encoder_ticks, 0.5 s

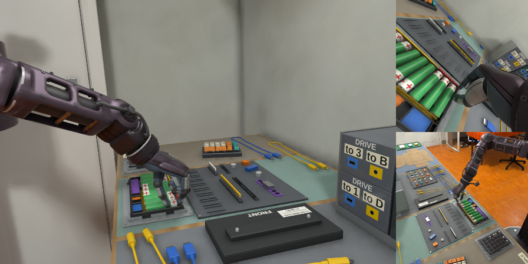R joints 97 61 -121 105 54 -37 55, 524 -248 28, 0 0 -100, 98 18 0, 6, tips 13 26 105, 13 53 106, 6 36 62, -8 34 55, -18 33 50. Torso joints 608. Base. Camera 512 -794 290, 12 97 -22, 99 -14 -5
3149,2741,670,3242,2661,1622,2672,6,13,26,105,13,53,106,6,36,62,-8,34,55,-18,33,50,608,0,0,2048

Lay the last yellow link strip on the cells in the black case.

3163,2660,698,3168,2722,1584,2676,6,13,26,105,13,54,106,6,36,63,-9,34,56,-18,33,49,608,0,0,2048
